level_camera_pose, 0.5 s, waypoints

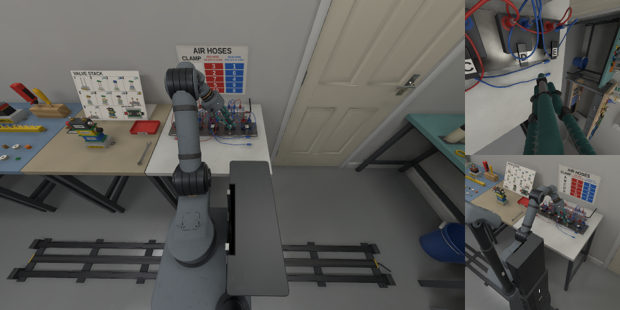R -6 578 666, 53 85 0, 65 -41 64, 21. Base. Head -89 52. Camera 1547, 0 79 62, 100 0 0
R498645416553585500565459564021 B500500500 E500500

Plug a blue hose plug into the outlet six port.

R510661405570571496540465585021 E501500
